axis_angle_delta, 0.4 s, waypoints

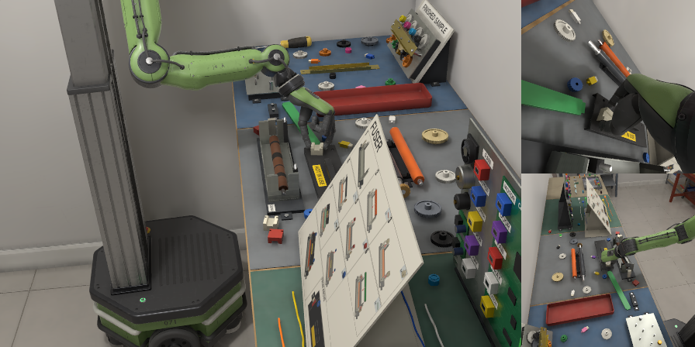R 437 -438 35, -11 -34 -93, 95 -31 0, 12, tips 14 28 124, 15 66 125, 7 45 63, -10 43 56. Base. Camera 158 -1817 843, 8 84 -53, 99 -14 -6

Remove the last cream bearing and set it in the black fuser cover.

position: 0.0 0.0 -0.1; rotation: -0.83 -0.06 -0.55 0.1; gripper: 1.5; thumb: 0.0 -0.2 0.0; index: 0.0 0.2 0.0; middle: 0.0 -0.1 0.0; ring: 0.0 -0.1 0.0
base: 0.0 0.0 0.0
